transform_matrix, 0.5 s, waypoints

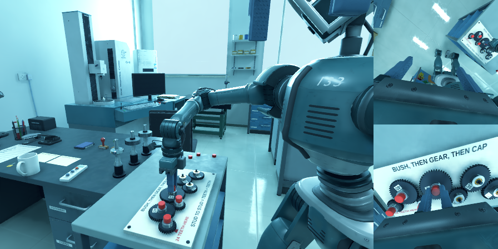R 421 -201 54, 1 0 -100, -43 -90 -1, 21. L 339 240 492, 0 0 -100, 0 -100 0, 110. Base. Camera 462 427 445, -14 -96 -26, -99 14 0
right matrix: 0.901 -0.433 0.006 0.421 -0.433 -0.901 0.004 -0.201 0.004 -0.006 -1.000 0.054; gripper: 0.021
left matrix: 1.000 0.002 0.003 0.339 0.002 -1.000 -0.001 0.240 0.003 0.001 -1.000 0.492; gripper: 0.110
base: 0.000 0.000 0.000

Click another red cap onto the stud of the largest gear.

right matrix: 0.901 -0.433 0.000 0.421 -0.433 -0.901 0.007 -0.202 -0.003 -0.006 -1.000 0.055; gripper: 0.036
left matrix: 1.000 0.001 0.001 0.341 0.001 -1.000 0.000 0.240 0.001 0.000 -1.000 0.491
